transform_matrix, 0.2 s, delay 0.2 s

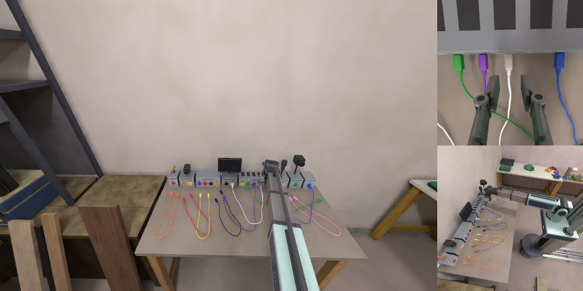R 825 -117 928, 32 1 -95, 2 -100 0, 30. Base. Camera 45 172 1691, 86 2 -50, 2 -100 0
matrix: 0.948 0.019 0.318 0.825 0.018 -1.000 0.008 -0.117 0.318 -0.002 -0.948 0.928; gripper: 0.030
base: 0.000 0.000 0.000

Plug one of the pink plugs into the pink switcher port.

matrix: 0.947 0.053 0.318 0.789 0.052 -0.999 0.013 -0.213 0.318 0.004 -0.948 0.923
